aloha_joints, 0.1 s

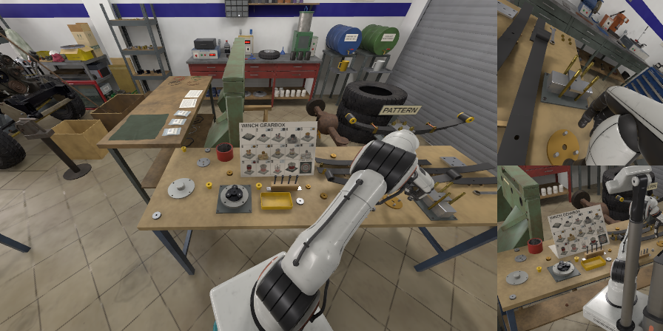R joints 73 46 67 -60 72 69, 161 -739 70, 0 1 -100, -81 -59 -1, 42, tips 22 23 176, 21 110 178, 9 62 106, -14 57 94, -30 56 84. Torso joints 508. Base. Camera 15 118 720, 66 -31 -69, -42 -91 0
[1.275, 0.798, 1.173, -1.051, 1.250, 1.212, 0.31, 0.022, 0.023, 0.176, 0.021, 0.110, 0.178, 0.009, 0.062, 0.106, -0.014, 0.057, 0.094, -0.030, 0.056, 0.084, 0.508, 0.000, 0.000, 0.000]

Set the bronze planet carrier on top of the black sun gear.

[1.273, 0.792, 1.187, -1.057, 1.237, 1.234, 0.31, 0.022, 0.023, 0.176, 0.022, 0.110, 0.178, 0.008, 0.062, 0.106, -0.014, 0.057, 0.094, -0.030, 0.056, 0.084, 0.508, 0.000, 0.000, 0.000]
